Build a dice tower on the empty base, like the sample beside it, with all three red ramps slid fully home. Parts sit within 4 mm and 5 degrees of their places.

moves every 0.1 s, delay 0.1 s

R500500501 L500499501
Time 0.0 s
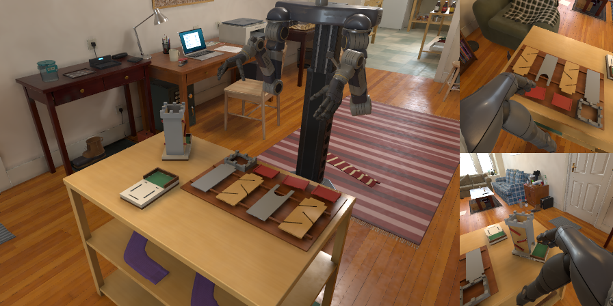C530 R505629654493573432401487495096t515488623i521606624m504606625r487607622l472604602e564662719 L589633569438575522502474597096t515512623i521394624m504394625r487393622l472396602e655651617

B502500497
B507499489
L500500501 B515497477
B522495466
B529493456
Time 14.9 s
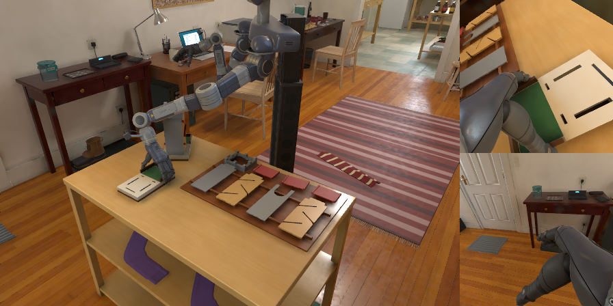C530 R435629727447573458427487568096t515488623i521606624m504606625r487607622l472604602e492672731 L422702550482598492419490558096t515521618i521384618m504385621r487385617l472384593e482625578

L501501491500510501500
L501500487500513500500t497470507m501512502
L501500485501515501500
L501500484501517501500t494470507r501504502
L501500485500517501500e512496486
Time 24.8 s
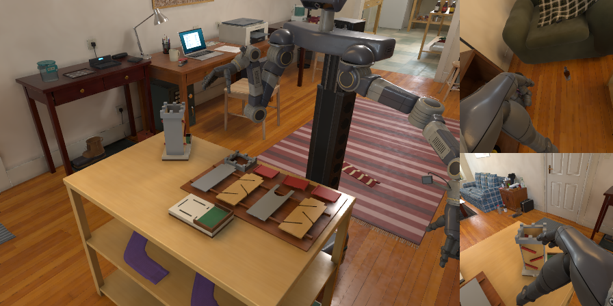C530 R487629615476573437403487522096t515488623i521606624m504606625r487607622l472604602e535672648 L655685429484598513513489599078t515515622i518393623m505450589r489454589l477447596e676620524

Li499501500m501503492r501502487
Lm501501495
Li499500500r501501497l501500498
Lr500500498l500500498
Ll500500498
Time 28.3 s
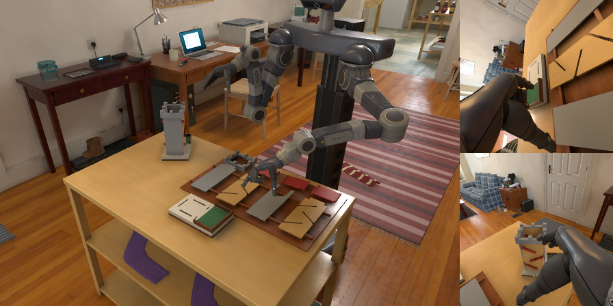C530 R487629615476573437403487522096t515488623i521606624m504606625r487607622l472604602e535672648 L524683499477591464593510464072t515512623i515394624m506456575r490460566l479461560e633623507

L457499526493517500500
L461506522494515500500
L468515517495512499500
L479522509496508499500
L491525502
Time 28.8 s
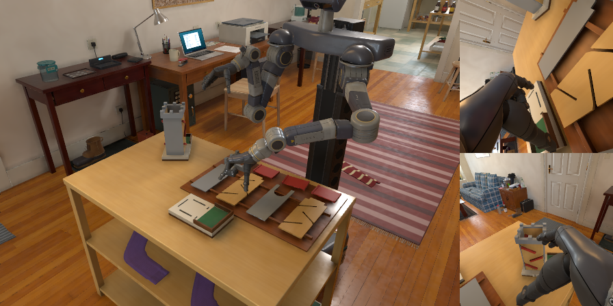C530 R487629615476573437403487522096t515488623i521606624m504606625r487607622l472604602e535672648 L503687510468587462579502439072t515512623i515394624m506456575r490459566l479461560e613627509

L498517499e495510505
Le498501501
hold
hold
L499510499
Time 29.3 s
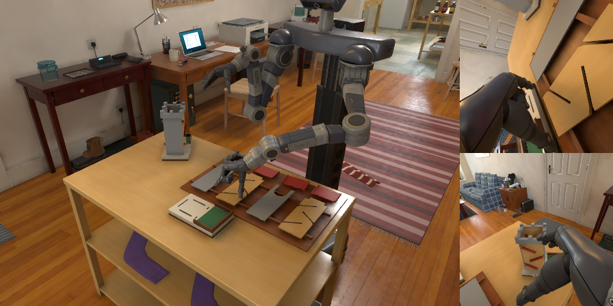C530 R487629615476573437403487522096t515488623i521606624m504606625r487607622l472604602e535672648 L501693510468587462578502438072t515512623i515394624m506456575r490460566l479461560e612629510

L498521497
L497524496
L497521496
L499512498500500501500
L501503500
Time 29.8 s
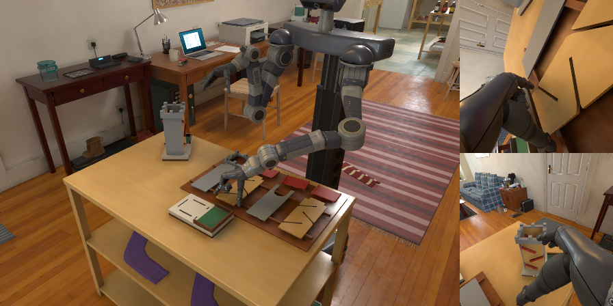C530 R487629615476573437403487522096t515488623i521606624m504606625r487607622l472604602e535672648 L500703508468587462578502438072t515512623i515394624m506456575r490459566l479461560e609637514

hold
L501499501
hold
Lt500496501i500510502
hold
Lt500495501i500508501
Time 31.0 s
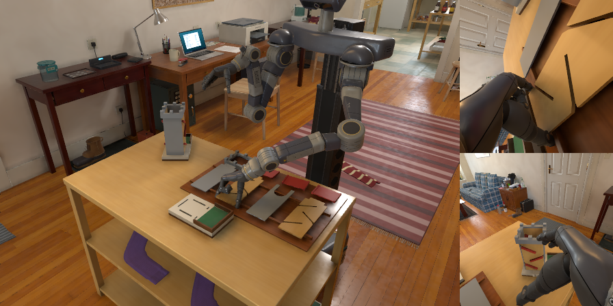C530 R487629615476573437403487522096t515488623i521606624m504606625r487607622l472604602e535672648 L500703508467586462578502438059t515505625i515405626m507456571r490460563l479461557e610637514

Li502528500m500500497r500500497
Lm500500497r500500497l500500498
hold
Lm500500497r500499497l500500498
L501494501
L501484501m500500497r500499498l500499498
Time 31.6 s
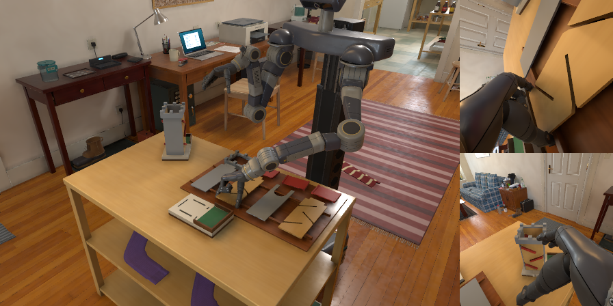C530 R487629615476573437403487522096t515488623i521606624m504606625r487607622l472604602e535672648 L500703508467586462578502438059t515504625i516405626m507456566r490459558l479461553e610637513

L502473501502500498500e500481492
L502464501505500496500e498476491
L502457501507500495500m500499498r499499499l500499499e496474491
L502453502508500494500
L503450501509500493500
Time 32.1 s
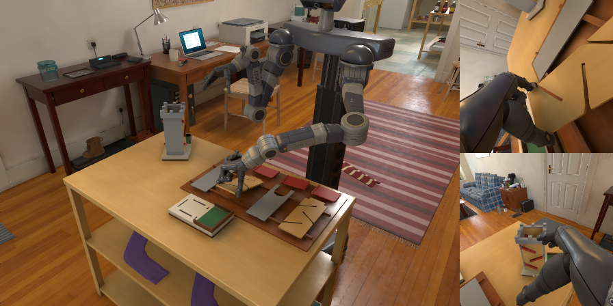C530 R487629615476573437403487522096t515488623i521606624m504606625r487607622l472604602e535672648 L501686508472591469578503438059t515504625i516405626m507455563r490458557l478459551e610624509

L503450502509500493500
L503451502509500493500e489471497
L503450501509500493500
L503450501508500493500
L503452502507500494500
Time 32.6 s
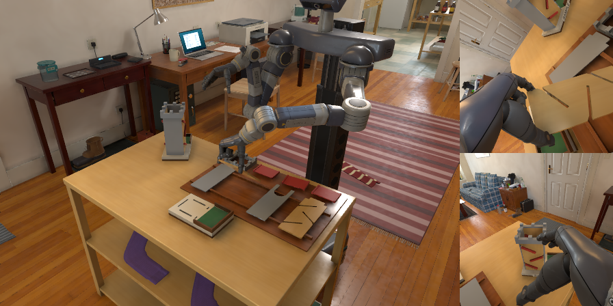C530 R487629615476573437403487522096t515488623i521606624m504606625r487607622l472604602e534672647 L503659509485598485579503439059t515504625i516405626m507455562r490458556l478459551e605610507

L503458502505499496500e491477502
L504468502
L503480502
L502491501
hold
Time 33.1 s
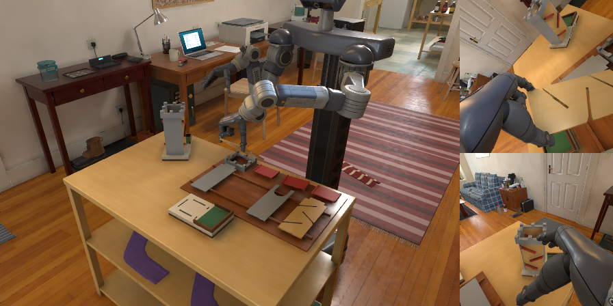C530 R487629615476573437403487522096t515488623i521606624m504606625r487607622l472604602e535672648 L504642510489599490579503439059t515504625i516405626m507455562r490458556l478459551e604602508

hold
hold
hold
hold
L501500501
Lt502473502i500528500r500499499l500499500
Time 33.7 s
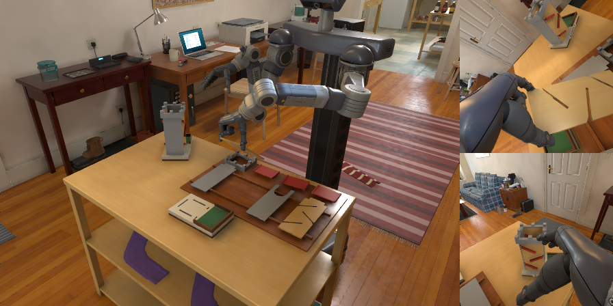C530 R487629615476573437403487522096t515488623i521606624m504606625r487607622l472604602e535672648 L504642510489599490579503439059t515504625i516405626m507455562r490458556l478459551e604602508

L501500501
hold
hold
R501499501
R501494501e499495499 L501494501e497494501
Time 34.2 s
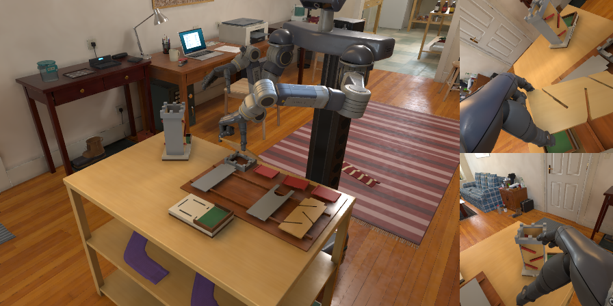C530 R487629615476573437403487522096t515488623i521606624m504606625r487607622l472604602e535672648 L504642510489599490579503439059t516505625i514406626m507455562r490457556l478458551e604602508

R501487501e500487500 L501486501e497486501
R501479501e499480499 L501479501e497480501
R501474501e495476497 L502474502e497478501
R501474501e494475497 L501473502t500473501e497477501
R501477501e497478499 L501476501e497478501
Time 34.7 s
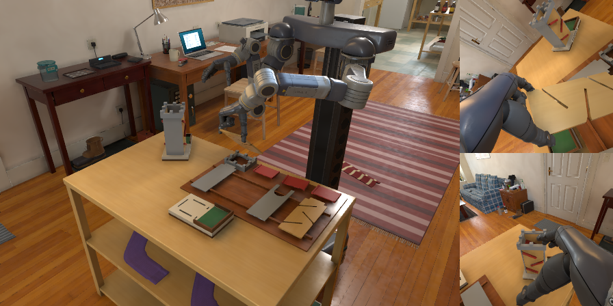C530 R487618615476573437403487522096t515488623i521606624m504606625r487607622l472604602e533661647 L504631510489599490579503439059t516505625i514406626m507455562r490457556l478458551e604592508

R500480501e501480501 L501480501e497480501
R500485501e509485505 L501485501e498483501
R501493501e510493505 L501493501e497491500
Lt499473501i503528500
hold
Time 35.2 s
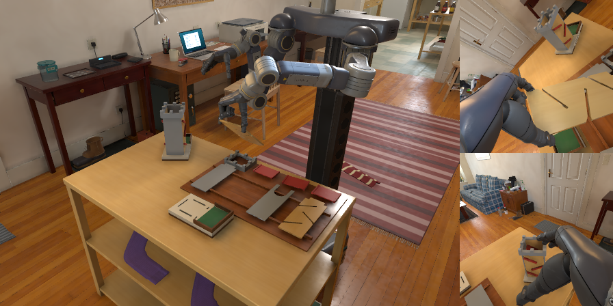C530 R487612615476573437403487522096t515488623i521606624m504606625r487607622l472604602e535655648 L504625510489599490579502439059t515504625i515406626m507455562r490457556l478458551e604585508

hold
hold
L503503494497497498500
L505508486492493496500
L506512481489490495500t502474502
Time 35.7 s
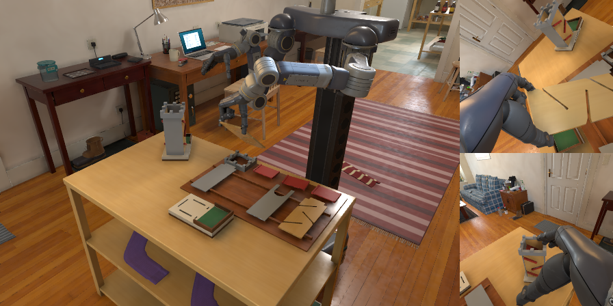C530 R487612615476573437403487522096t515488623i521606624m504606625r487607622l472604602e535655648 L505627506493599484582497443059t514504624i516405626m507455562r490457556l478458551e604584508

L506514478488489494500
L506515477488488494500
L505515477487488494500e494489503
L505514477486489495500e493486504
L505511476486489496500e493489504
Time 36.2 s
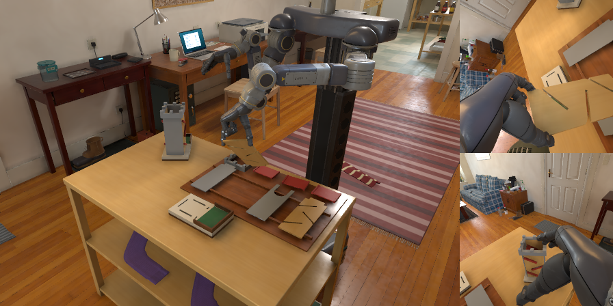C530 R487612615476573437403487522096t515488623i521606624m504606625r487607622l472604602e535655648 L508635493510592462591476466059t514505625i516406626m507455562r490457556l478458551e603578508

L505509476485489497500
L503507477485490499500
L502505478484491500500
L502503478483492501500t502473502i500528500
L500501479483493502500
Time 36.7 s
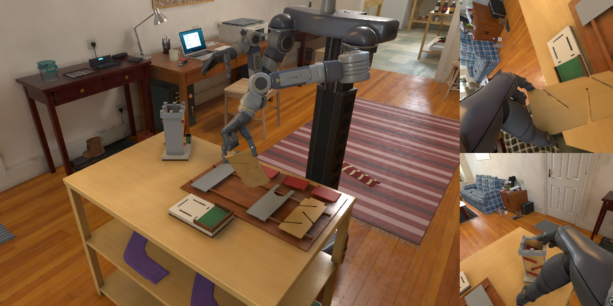C530 R487612615476573437403487522096t515488623i521606624m504606625r487607622l472604602e535655648 L510639478521577440594468492059t515505625i516406626m507455562r490457556l478458551e600574510

L499499480483493503500
L497497482483495504500
L495496485483497505500
L493494488483499506500e490498505
L491493491483500506500e488499506
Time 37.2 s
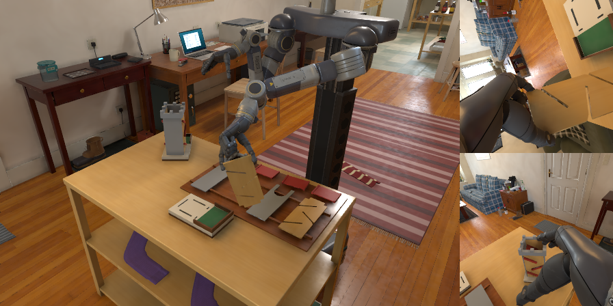C530 R487612615476573437403487522096t515488623i521606624m504606625r487607622l472604602e535655648 L508637468521556420597476509059t516505625i514406626m507455562r490457556l478458551e595573513

L489491495483502507500
L487491498483504508500
L485492501484507508500
L484493505485508508500
L483494510487510508500t499473502i502528500
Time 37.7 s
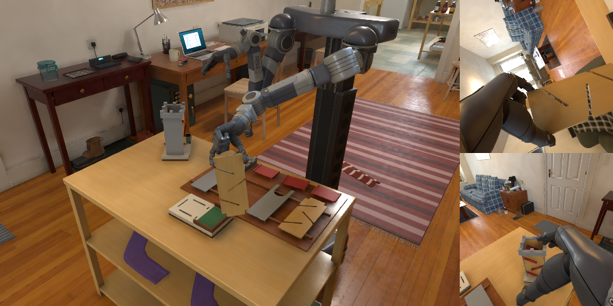C530 R487612615476573437403487522096t515488623i521606624m504606625r487607622l472604602e535655648 L499632466507532405600492505059t516505625i514406626m507455562r490457556l478458551e591576514

L482495514488512508500
L481497519488513507500e498518499
L481499522489514506500e500522498
L482502525491515506500e499520499
L484505527492516505500e498515500
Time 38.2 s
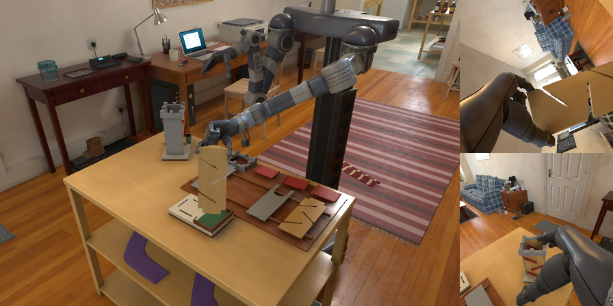C530 R487612615476573437403487522096t515488623i521606624m504606625r487607622l472604602e535655648 L487631476480512403598504480059t515505625i515406626m507455562r490457556l478458551e591585513

L485508531492517503500e498514502
Re500500499 L486510533493518502500e498513501
L487513535495518501500
L488515535496518501500e503521500
L489518534496517501500
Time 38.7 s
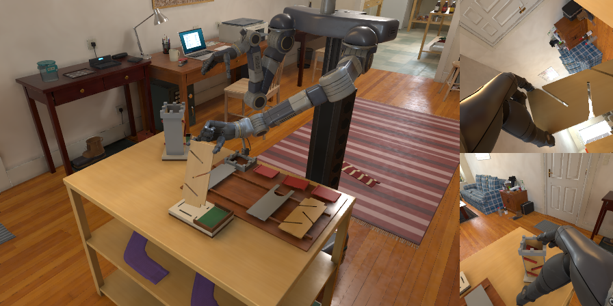C530 R487612615476573437403487522096t515488623i521606624m504606625r487607622l472604602e535655648 L478637495449501414586504449059t515505625i515406626m507455562r490457556l478458551e591593513

L491519529496515501500
L494521520497510500500
L498521510498505500500
L500513504
L501503501500501500500
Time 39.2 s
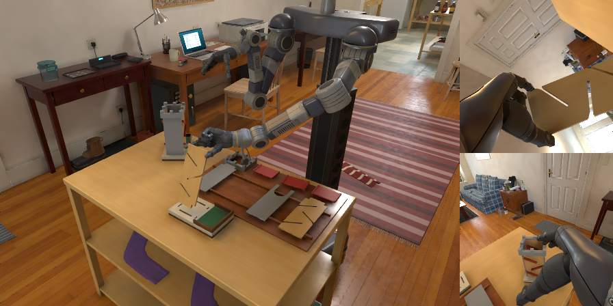C530 R487612615476573437403487522096t515488623i521606624m504606625r487607622l472604602e535655648 L474648504436497423577502436059t515505625i515406626m507455562r490457556l478458551e589601516

hold
hold
L501499501
hold
L500503500500499500500
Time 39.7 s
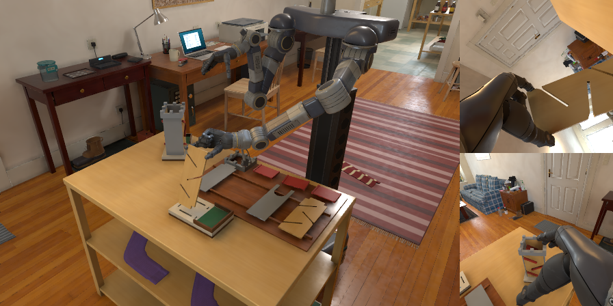C530 R487612615476573437403487522096t515488623i521606624m504606625r487607622l472604602e535655648 L474648504436497424576502436059t515505625i515406626m507455562r490457556l478458551e589601516

L500510500499498500500t499474501i502528500
L500514500
L500513501500499500500
L501507500
L501502501
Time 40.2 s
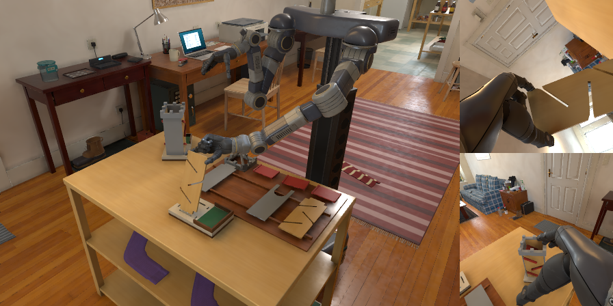C530 R487612615476573437403487522096t515488623i521606624m504606625r487607622l472604602e535655648 L474654503437497422578501437059t514504624i516406626m507455562r490457556l478458551e588606518

hold
L501499501
hold
hold
Lt501474502
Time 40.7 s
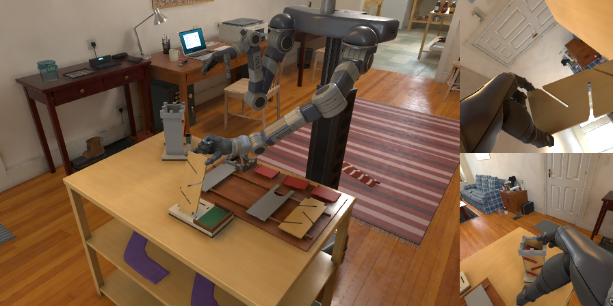C530 R487612615476573437403487522096t515488623i521606624m504606625r487607622l472604602e535655648 L474654503437497422578501437059t514504624i516406626m507455562r490457556l478458551e587606518

L501498500
hold
hold
hold
L501500501499500501500
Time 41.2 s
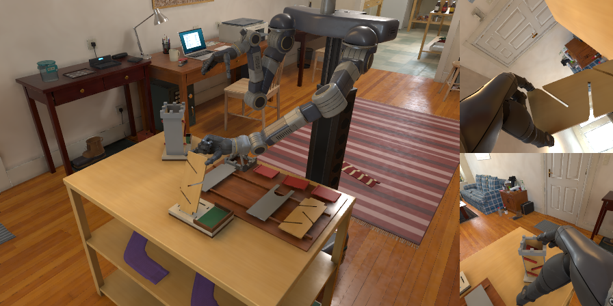C530 R487612615476573437403487522096t515488623i521606624m504606625r487607622l472604602e535655648 L474654503437497422578501437059t514505624i516406626m507455562r490457556l478458551e588606518

L501502501499501502500
L500503501499501502500t502474502e501510503
L500502500e502510502
L501501500501500499500e502504500
L501498500502500498500
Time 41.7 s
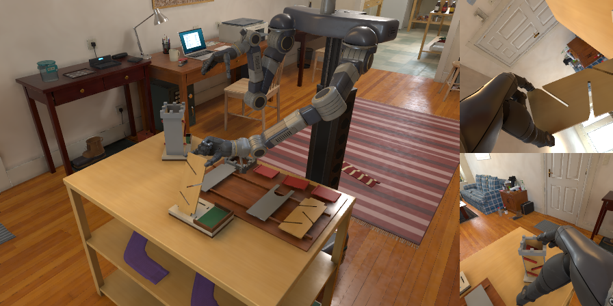C530 R487612615476573437403487522096t515488623i521606624m504606625r487607622l472604602e535655648 L473655503437496423577502437059t515505625i516406626m507455562r490457556l478458551e588609518

L501498501502500498500
L501498500503500498500
L500497498506500496500
L497496495508500494500
L494495492509500493500
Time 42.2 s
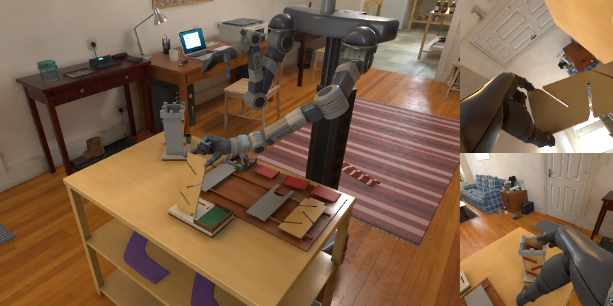C530 R487612615476573437403487522096t515488623i521606624m504606625r487607622l472604602e535655648 L473655502437507423578502437059t515505625i516406626m507455562r490457556l478458551e589605517

L492494489509500493500
L490494486510500493500
L488495485510500493500
L489496486508500493500
L492497489507500495500
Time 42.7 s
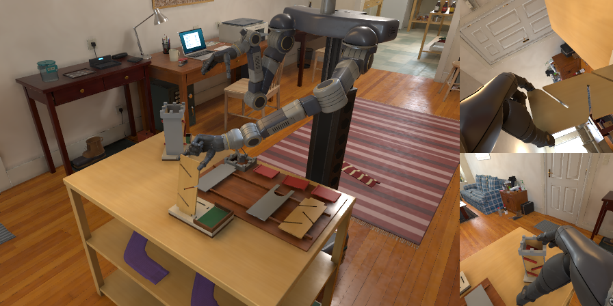C530 R487612615476573437403487522096t515488623i521606624m504606625r487607622l472604602e535655648 L467653494439528426578503437059t515505625i516406626m507455562r490457556l478458551e586600517

L496498494504500497500
L500499498
hold
L502498501
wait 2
L502498502t502474502i500529500
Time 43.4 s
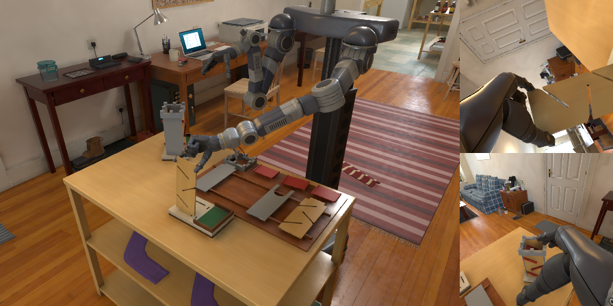C530 R487612615476573437403487522096t515488623i521606624m504606625r487607622l472604602e535655648 L465653492440533427578503437059t515505625i516406626m507455562r490457556l478458551e586601518

hold
hold
hold
L498498499503500499500e495501503
L495500495505499498500e492503506
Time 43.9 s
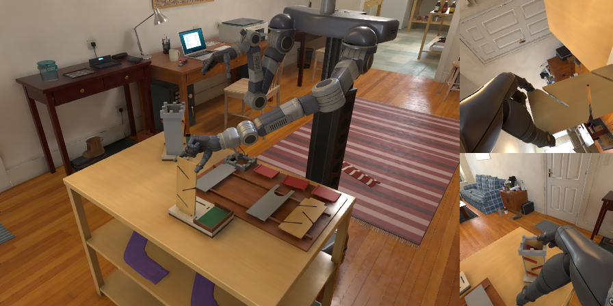C530 R487612615476573437403487522096t515488623i521606624m504606625r487607622l472604602e535655648 L465653492440534428578503437060t516505624i515406626m507455562r490457556l478458551e586601518

L495501493505499498500e489498508
L496503494504499497500e487493509
L497503495504499497500e483489510
L497502496504499498500t502480502i501521501e483486512
L498499498t501493501i501507501e486489510
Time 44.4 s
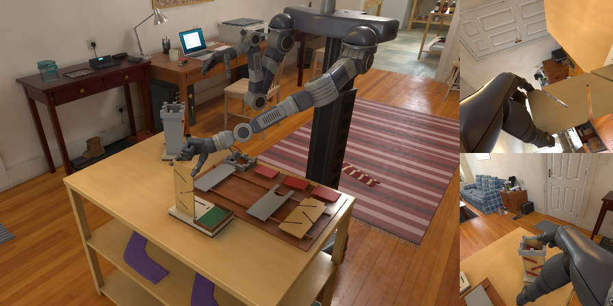C530 R487612615476573437403487522096t515488623i521606624m504606625r487607622l472604602e535655648 L462655488443543430579504438060t515506624i514406626m507455562r490457556l478458551e579596522

L500498500t500501500i500499500e494496505
Lt500502500i500498500
Lt500502500i499497500
Lt500502500i500497500
Lt500504499i500492498m500501505r500502504l501502503
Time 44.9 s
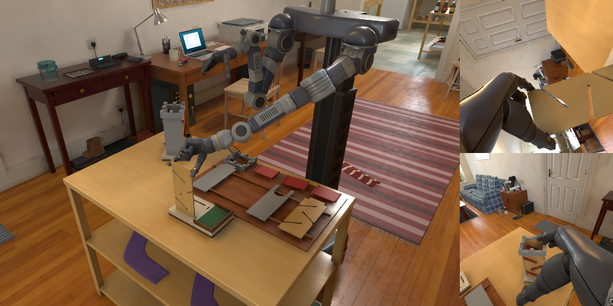C530 R487612615476573437403487522096t515488623i521606624m504606625r487607622l472604602e535655648 L462655488443543430579504439066t515510624i514401626m507455562r490457556l478458551e577595523

Lt500503499m500502507r500501504l500501503
Lm500501508r500502507l500501504
Lm500500506
Lm500500504r500500504
Lm500500503r500500502l501502503
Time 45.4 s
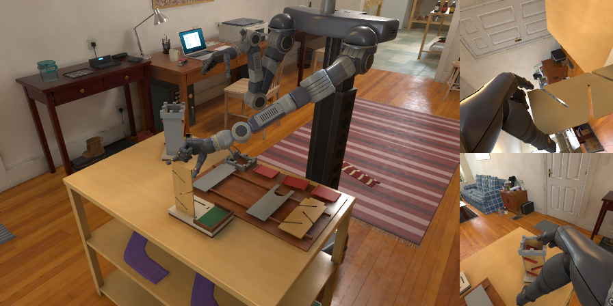C530 R487612615476573437403487522096t515488623i521606624m504606625r487607622l472604602e535655648 L462655488443543430579504439072t515512623i515395624m507457573r490459564l478460556e577595523

Lr500500502
Ll501501503
Lr500500501
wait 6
L505497504
L506494507
L507493507
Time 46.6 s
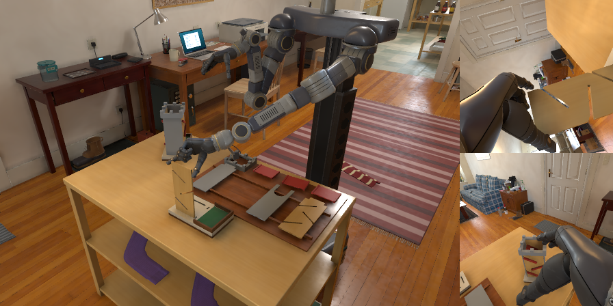C530 R487612615476573437403487522096t515488623i521606624m504606625r487607622l472604602e535655648 L462654489443543430579504439072t515512623i515395624m507457574r490460566l479461559e580596521

L507492508
L505490512500502500500e509498493
Re500500500 L505490512e497475499
L509488510499499501500e492461501
L513485512
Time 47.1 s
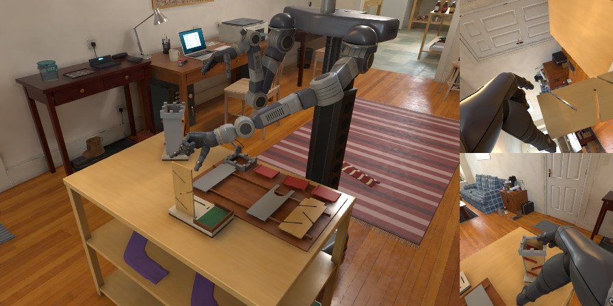C530 R487612615476573437403487522096t515488623i521606624m504606625r487607622l472604602e535655648 L465650493442543431578504437072t515513623i515395624m507457574r490460566l479461559e583589518

L512486511
L507494506501499499500
hold
hold
hold
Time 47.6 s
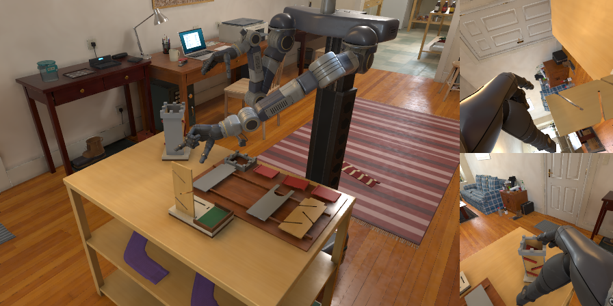C530 R487612615476573437403487522096t515488623i521606624m504606625r487607622l472604602e536655648 L468646496443543430579504439072t515513623i515395624m507457574r490460566l479461559e582580519

L501499501
hold
hold
hold
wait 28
L517505496501500499500e516508488
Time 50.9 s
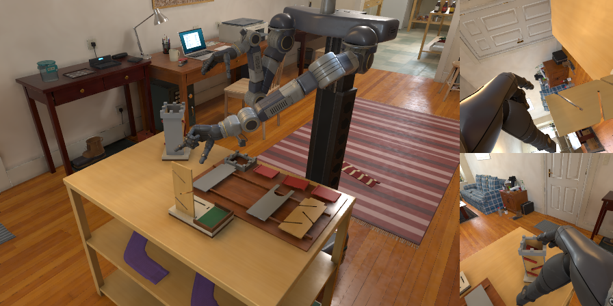C530 R487612615476573437403487522096t515488623i521606624m504606625r487607622l472604602e536655648 L468646496443543430579504439072t515513623i515395624m507457574r490460566l479461559e582580519

L533511491503500498500
L544515487504500497500
L548516486504501496500
L550518486504501496500
L550519486505500496500
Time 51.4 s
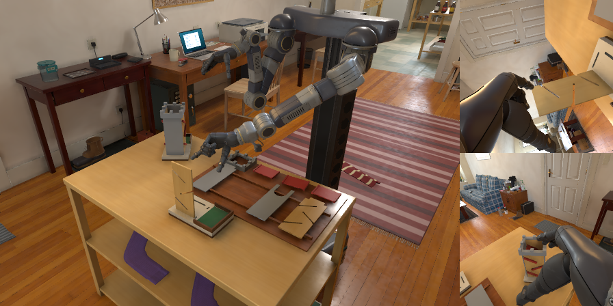C530 R487612615476573437403487522096t515488623i521606624m504606625r487607622l472604602e535655648 L488654490445550433579503438072t515513623i515395624m507457574r490460566l479461559e604586507

L549519487505500496500
L549518486504501496500
L550518485504501496500e561558508
L550518485505500496500e551548514
L549518486505500496500e543536517
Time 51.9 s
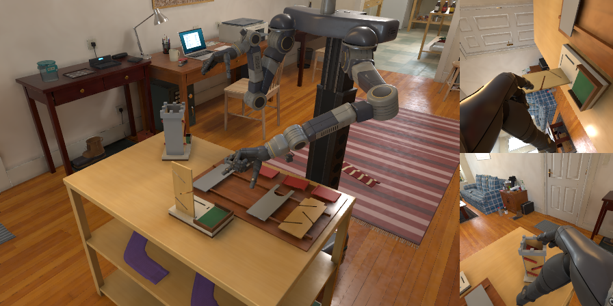C530 R487612615476573437403487522096t515488623i521606624m504606625r487607622l472604602e535655648 L515665482449560438578503438072t515513623i515395624m507457574r490460566l479461559e636610508

L549519486504500495500e536527517
L549519485505500495500e532521517
L549519485505501496500e528516516
L549519486505501496500e524512515
L547519486504500496500e520509514
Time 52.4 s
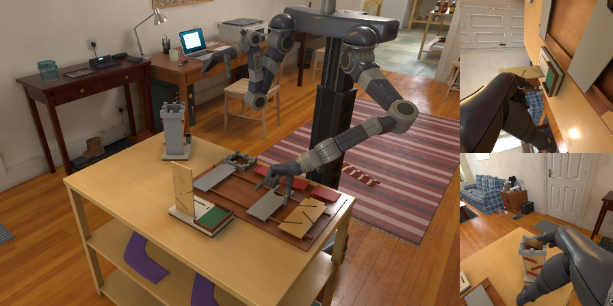C530 R487612615476573437403487522096t515488623i521606624m504606625r487607622l472604602e535655648 L542676474453569444578503437072t515513623i515395624m507457574r490460566l479461559e654622518

L540524486504500496500e511510512
L530529488503500496500
L515529491
L503526494
L498516498
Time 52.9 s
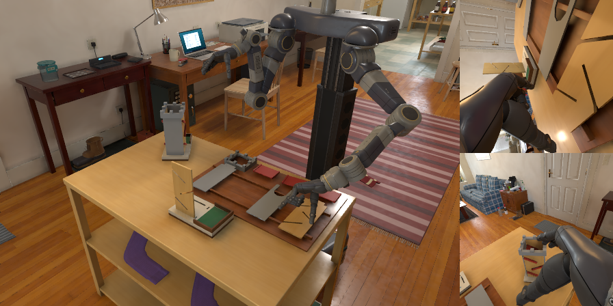C530 R488612615476573437403487522096t515488623i521606624m504606625r487607622l472604602e535655648 L558691468457574448578502437072t515513623i515395624m507457574r490460566l479461559e654628523

hold
hold
L501498501500500500500
hold
hold
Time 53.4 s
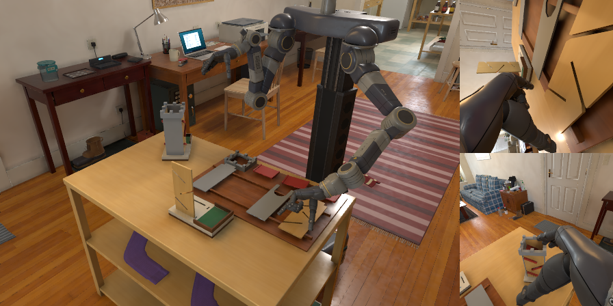C530 R488612615476573437403487522096t515488623i521606624m504606625r487607622l472604602e535655648 L558693467457574448578502437072t515513623i515395624m507457574r490460566l479461559e653629523

hold
hold
L500499501
L499499501
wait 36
L500501501
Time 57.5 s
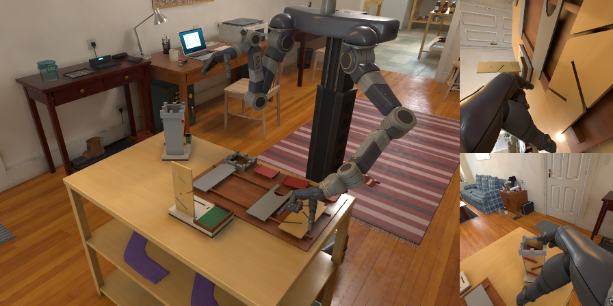C530 R487612615476573437403487522096t515488623i521606624m504606625r487607622l472604602e535655648 L557693467457574448578502437072t515513623i515395624m507457574r490460566l479461559e653629522

L498510499
L495519497
L494521496
L495519497
L498511498500500499500
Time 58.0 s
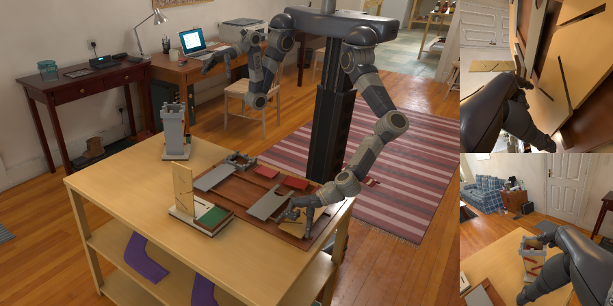C530 R487612615476573437403487522096t515488623i521606624m504606625r487607622l472604602e535655648 L555703465457574449578502437072t515513623i515395624m507457574r490460566l479461559e646633523

hold
L501499501
hold
hold
Lt500490502i500510502
hold
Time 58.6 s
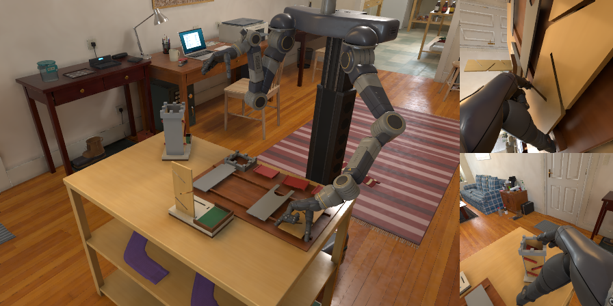C530 R487612615476573437403487522096t515488623i521606624m504606625r487607622l472604602e535655648 L555703465458575449578501437071t515512623i515395624m507457574r490460566l479461559e645633523

Lt500492501i500508501
Lt500495501i500505501
Lt500485502i501515502m500500498r500500498l500499498
Lt500475502i501525502m500500497r500500497l501500497
Lt501472502i502528502m500500497r500500497l501500497
Lt501471501i502528501m500500497r500500497l501499498
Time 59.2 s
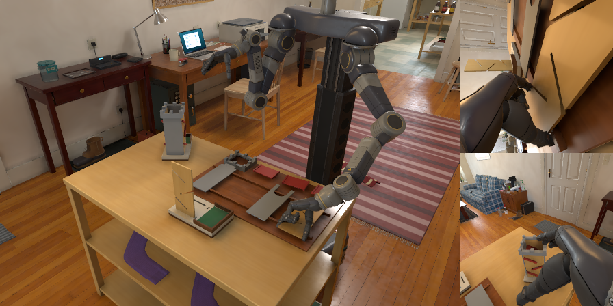C530 R487612615476573437403487522096t515488623i521606624m504606625r487607622l472604602e535655648 L555703465458575449578501437058t515504625i515404626m507457571r490460563l479461556e645633523

Lm500500497r500500497l501500498
Li501528500m500500497r500500497l500500498
Lm500500497r500500497l500500498
L500494501
L500484502m500500497r500499497l500499498
L501472502503500498500
